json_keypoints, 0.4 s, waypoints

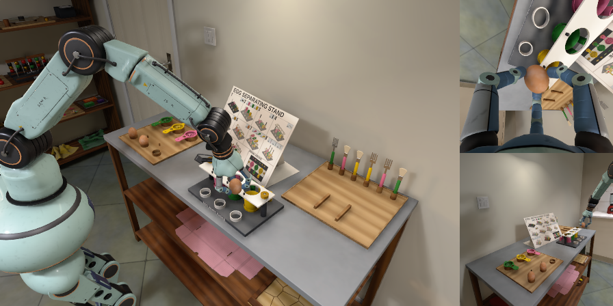R 422 -434 983, 28 -1 -96, 96 -4 28, 39, tips 0 -28 147, 23 15 146, -23 15 147. Base. Camera -95 -953 1596, 58 60 -55, 71 -70 -2
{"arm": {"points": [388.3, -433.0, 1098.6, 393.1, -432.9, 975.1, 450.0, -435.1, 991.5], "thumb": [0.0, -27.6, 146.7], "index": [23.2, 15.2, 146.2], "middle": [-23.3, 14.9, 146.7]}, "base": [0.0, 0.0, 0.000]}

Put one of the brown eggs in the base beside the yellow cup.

{"arm": {"points": [388.4, -432.3, 1039.6, 400.4, -432.5, 918.2, 442.8, -434.1, 930.4], "thumb": [0.0, -23.5, 145.5], "index": [16.1, 12.1, 144.0], "middle": [-16.3, 11.9, 144.7]}}
